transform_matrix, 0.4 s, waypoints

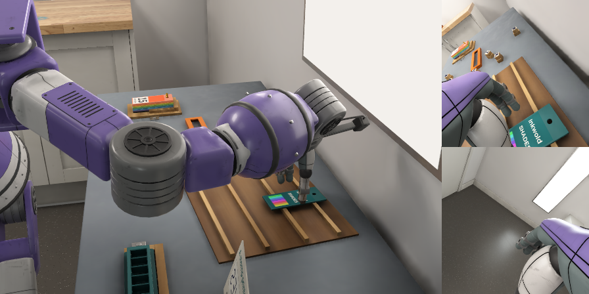R 355 -9 281, 0 0 -100, 100 0 0, 96, tips 15 -12 123, 21 106 124, 4 106 125, -13 107 122. L 89 653 39, 0 0 -100, 99 10 0, 62, tips 15 -8 124, 23 -85 125, 6 -85 125, -10 -40 66. Base. Camera 904 380 532, -89 15 -43, 18 98 -3
right matrix: 0.001 1.000 0.000 0.355 1.000 -0.001 0.000 -0.009 0.000 0.000 -1.000 0.281; gripper: 0.096; thumb: 0.015 -0.012 0.123; index: 0.021 0.106 0.124; middle: 0.004 0.106 0.125; ring: -0.013 0.107 0.122
left matrix: -0.104 0.995 0.001 0.089 0.995 0.104 -0.001 0.653 -0.001 0.001 -1.000 0.039; gripper: 0.062; thumb: 0.015 -0.008 0.124; index: 0.023 -0.085 0.125; middle: 0.006 -0.085 0.125; ring: -0.010 -0.040 0.066
base: 0.000 0.000 0.000

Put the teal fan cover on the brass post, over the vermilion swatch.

left matrix: -0.101 0.995 0.001 0.089 0.995 0.101 0.000 0.653 0.000 0.001 -1.000 0.030; gripper: 0.055; thumb: 0.015 -0.014 0.124; index: 0.023 -0.083 0.125; middle: 0.006 -0.083 0.125; ring: -0.010 -0.040 0.065
